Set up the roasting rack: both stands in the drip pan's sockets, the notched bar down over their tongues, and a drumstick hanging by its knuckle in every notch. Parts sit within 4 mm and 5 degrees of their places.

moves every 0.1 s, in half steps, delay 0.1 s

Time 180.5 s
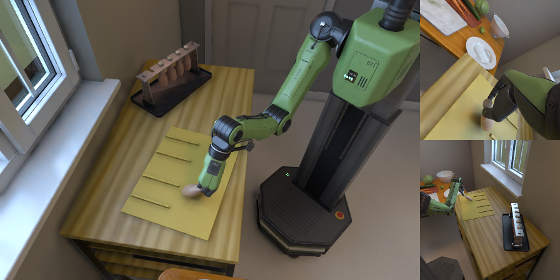C549 R496703373479596519472513405010t516529624i515563625m507544565r489542557e556685432

R492472501503506494500t501520494i503481494m500500499r500500499
R488458502503510492500r500501499
R488458502499516492500m500501498
R492468503493524493500r500501499
R493476505489528493500
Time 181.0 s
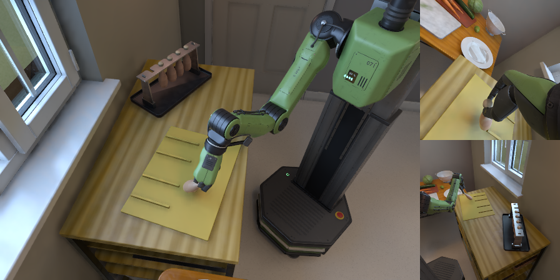C549 R494696373486597522465515408009t515530624i515562625m507545564r489543556e552680430

R493478505485530494500
R494480503483532494500
R493482505483532494500
R493480507483532494500
R491480507483532494500
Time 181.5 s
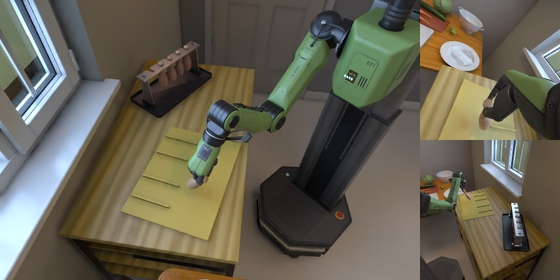C549 R493690374497599510440506420009t515530624i515562625m507545563r489543556e550680431

R491480507483532494500
R489478509483530494500
R488476513483530494500
R486476514482532496500
R484476516482532496500
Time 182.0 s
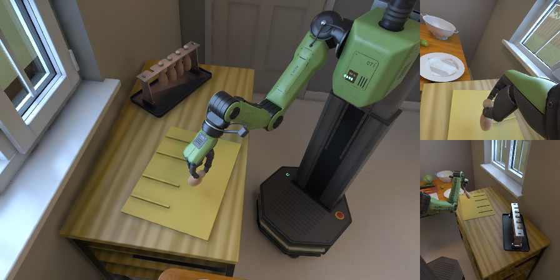C549 R490684375504600493419499441009t515530624i515562625m507545563r489543556e548681434

R483476520482532496500
R481474522482532496500
R479472526482532496500
R476470529482532496500
R473470535484532496500
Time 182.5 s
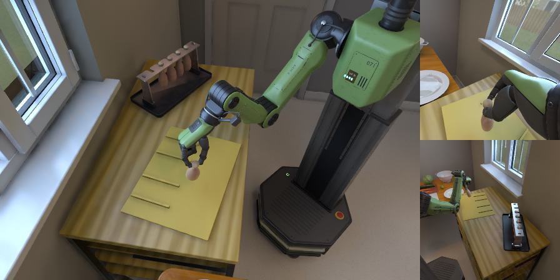C549 R485677380504596473405495469009t515530624i515562625m507545563r489543556e545682439

R469468540484532498500
R466466544484532498500
R463466552486534498500
R460464560488534499500
R455464567490534499500
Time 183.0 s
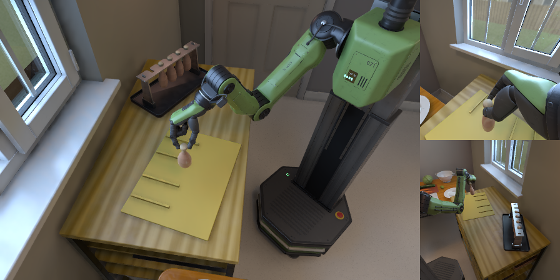C549 R476668391496591459400496500009t515530624i515562625m507545563r489543556e538680446

R453464573492536499500
R452464579494536499500
R451464585496536500500
R451466589496536501500
R452466591498534502500t503519494i503482493
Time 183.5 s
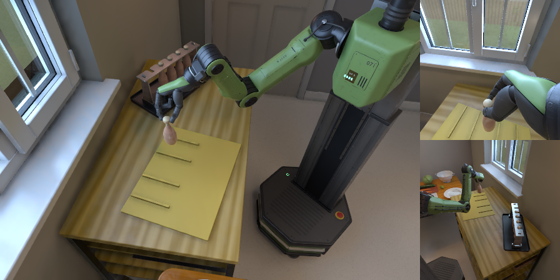C549 R462658411482588455406498534009t515530624i515562625m507545563r489543556e528674458

R454470593500532500500
R456472593500532500500
R458474594500532502500
R460476594500530502500
R462476596502530502500
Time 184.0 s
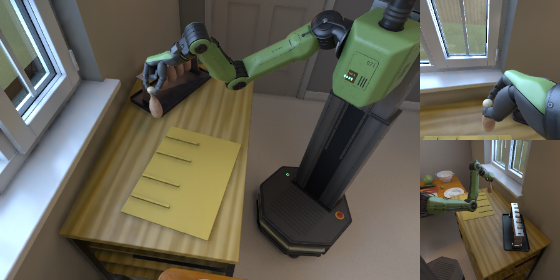C549 R449650436468587462421498561009t515530624i515562625m507545563r489543556e520665472

R464478598502530502500
R466482598502528500500
R468484599502528502500
R471486599502528502500
R475488602502528502500
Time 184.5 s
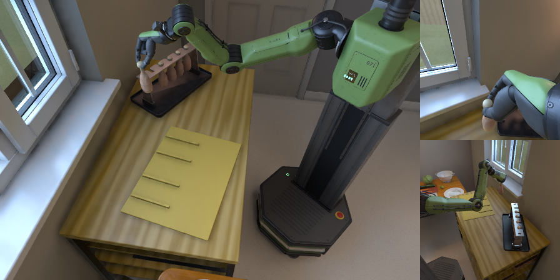C549 R437645462458586472440497580009t515530624i515562625m507545563r489543556e517657485

R475492602501528504500
R477496602501526504500
R481504602503526504500
R483510603503526506500
R486520599503526506500
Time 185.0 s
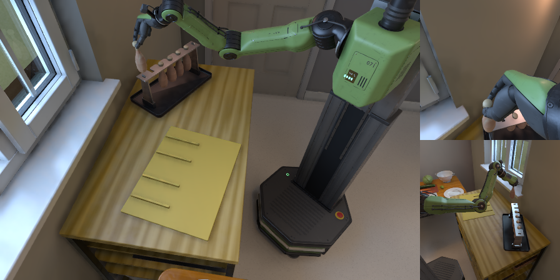C549 R430643491450585484463495593009t515530624i515562625m507545563r489543556e517650498

R488534595503526504500
R493532572503520504500
R500516534
hold
R502498496500500500500
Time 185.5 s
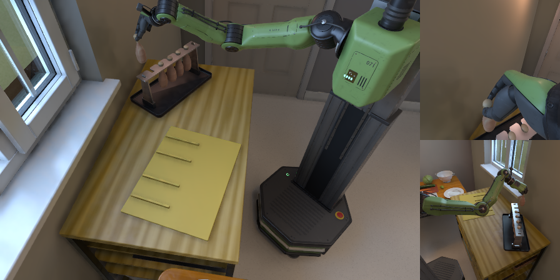C549 R426650512445583497481492598009t515530624i515562625m507545563r489543556e520649508

hold
hold
hold
hold
R504498499
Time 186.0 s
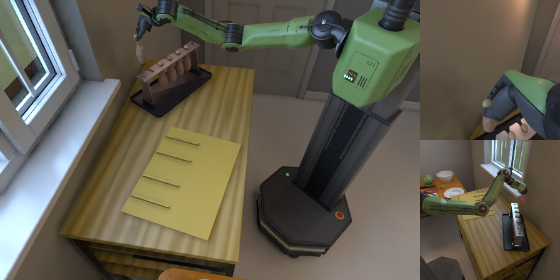C549 R426650512445583497481492598009t515530624i515562625m507545563r489543556e520649508

hold
hold
R500498500500500500500
hold
R501504504500502500500
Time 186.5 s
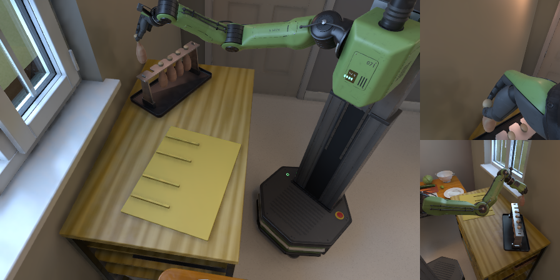C549 R426650512445583497482491598009t515530624i515562625m507545563r489543556e520649508

R500538520500510500500
R497574538500516498500
R494596532497516496500
R494602513493512495500
R497594496492508497500
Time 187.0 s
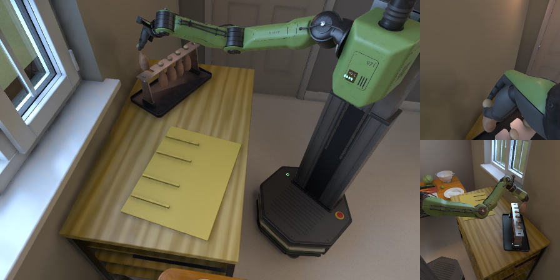C549 R425667518447585501492494599009t515530624i515562625m507545563r489543556e521653509

R497576490494504497500
R497552492494502497500
R499530496496502500500
R500514496
hold
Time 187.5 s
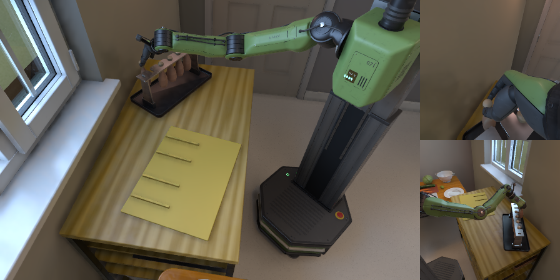C549 R424683517448586498495499600009t515530624i515562625m507545563r489543556e522658506

hold
hold
hold
hold
R500496500
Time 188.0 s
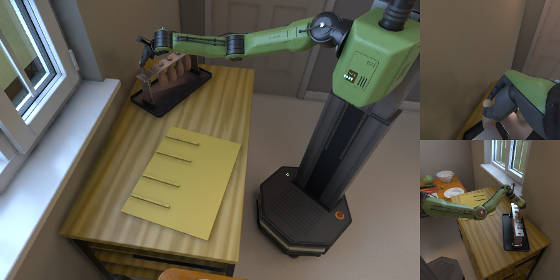C549 R425683516448586498495499600009t515530624i515562625m507545563r489543556e523659506

hold
hold
hold
R507498493500504504500
R516498486499508508500
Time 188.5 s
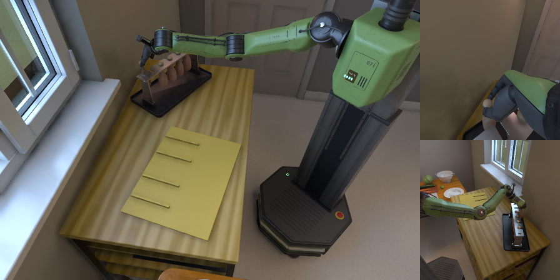C549 R425683516448585498495499600009t515530624i515562625m507545563r489543556e523658506

R525498481499510508500
R527498479499508508500
R525498479499506506500
R520500482500504502500
R518500486
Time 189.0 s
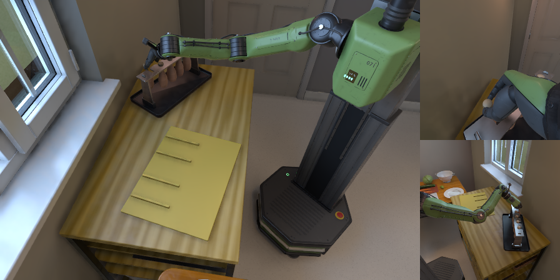C549 R431682512442581502503499600009t515530624i515562625m507545563r489543556e526662509

R518500486500502498500
R520498484500504500500
R520498482
R516500486500502500500
R511504491
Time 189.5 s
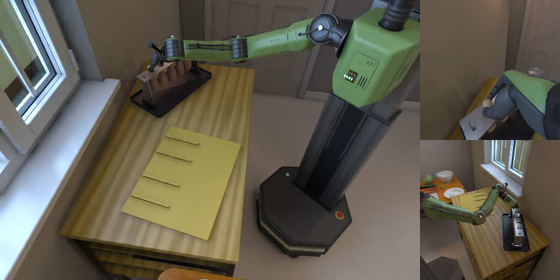C549 R436682508442581504505499600009t515530624i515562625m507545563r489543556e527664510

R507504495
R502502498
hold
hold
hold
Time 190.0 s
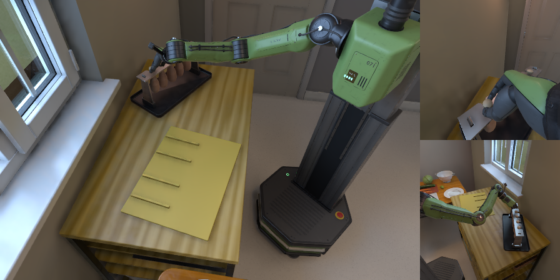C549 R437683507442582504506499600009t515530624i515562625m507545563r489543556e528665510

R500500500t501510497i501491497
Rt501500500i500499500
Rt500498500i500501500
Rt500497500i500502500
Rt500497500i500503500
Rt500496500i500506500m500500502r500499502
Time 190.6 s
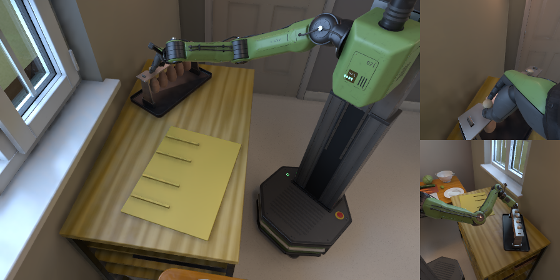C549 R437684507442582504506499600013t515527624i515564625m507545563r489543556e528665510

Rm500499506r500499505
Ri500504500
Rm499500506r500499505
Rt500499500m499500505r500499505
Rm499499505
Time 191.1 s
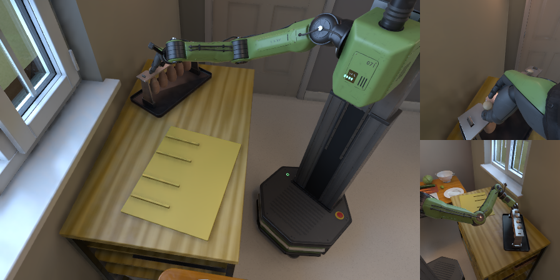C549 R437683507442582504506499600019t515523624i515570625m507544568r489542560e528665510

Rr501499503
Rm500500502
Rm500500501
R500494500
R502486500
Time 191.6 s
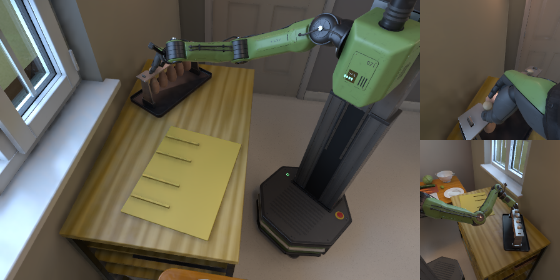C549 R437683507442582504506499600020t515523624i515571625m506543574r490541566e528665510

R506472499502502498500
R514458498
R529454496506504499500
R545456494508504499500
R549462492513500506500
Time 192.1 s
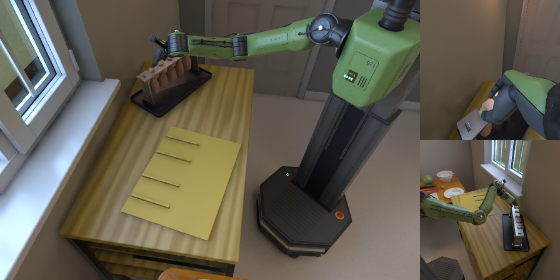C549 R440675507443582507507497600020t515523624i515571625m506543574r490541566e527662511

R543472493516494514500
R535480494516492518500
R529484496514490518500
R521488495512492514500
R515492496507496509500
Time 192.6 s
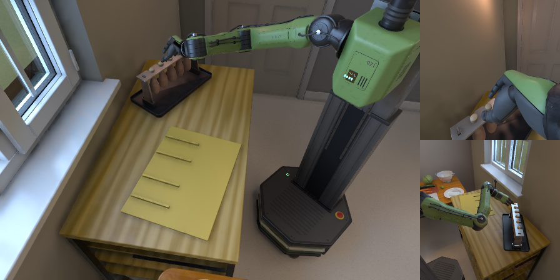C549 R451667505432571515503483598020t515523624i515571625m506543574r491541566e532659522

R508494497503498504500
R502498498
hold
hold
hold
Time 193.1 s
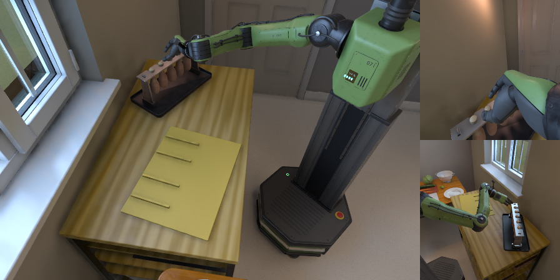C549 R453666505429569515502480598020t515523624i515571625m506543574r491541566e533658525

hold
hold
hold
hold
hold
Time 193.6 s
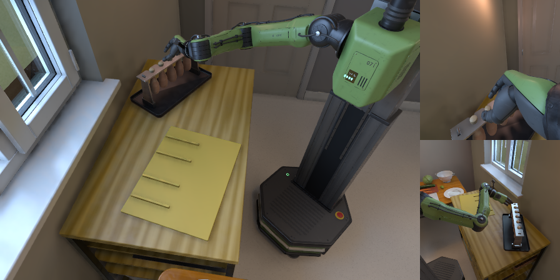C549 R453666505429569515502480598020t515523624i515571625m506543574r491541566e533658525

done
